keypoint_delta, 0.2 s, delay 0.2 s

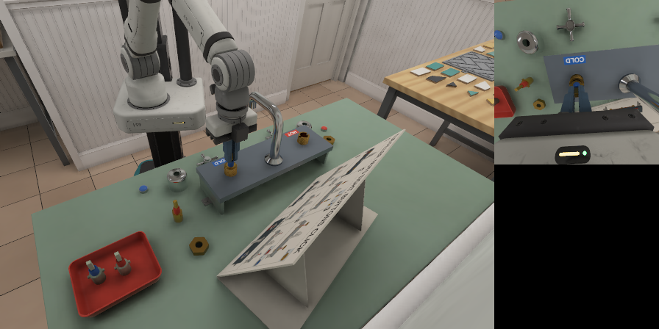R -17 460 521, 0 100 0, 83 1 56, 7. Camera 1414, 3 68 73, 100 -5 0

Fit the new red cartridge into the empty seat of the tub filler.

R500500500482500488517501512
